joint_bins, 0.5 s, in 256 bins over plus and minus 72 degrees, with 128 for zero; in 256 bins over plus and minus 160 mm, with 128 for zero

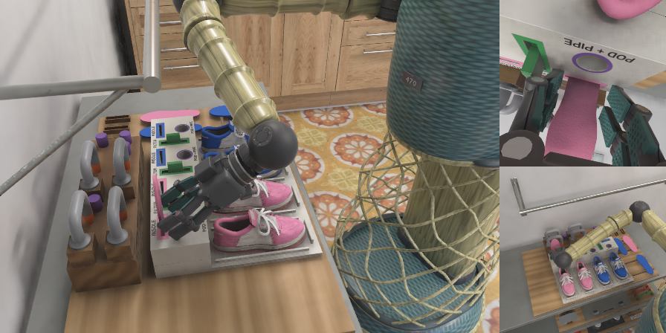R joints 95 19 76 106 -141 -94 -69, 816 49 126, 77 -25 -58, 33 94 2, 58. Torso joints 570. Base. Camera 971 645 721, -37 -69 -63, -88 47 0

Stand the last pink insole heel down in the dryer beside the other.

135 130 127 136 139 127 131 132 128 128 128 128
